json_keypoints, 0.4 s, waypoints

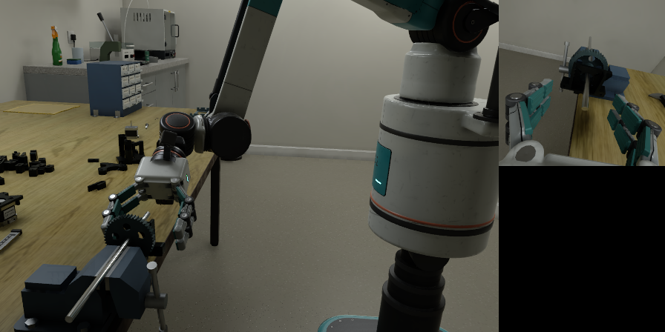R 605 441 64, 0 90 -43, 100 -1 -3, 99. Camera 415 1008 362, 5 -95 -30, -100 -7 4
{"arm": {"points": [605.5, 332.6, 115.8, 545.5, 441.5, 66.1, 664.5, 440.5, 62.8]}}

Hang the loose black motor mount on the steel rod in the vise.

{"arm": {"points": [605.4, 290.8, 166.3, 539.7, 399.8, 116.8, 670.0, 398.8, 113.2]}}
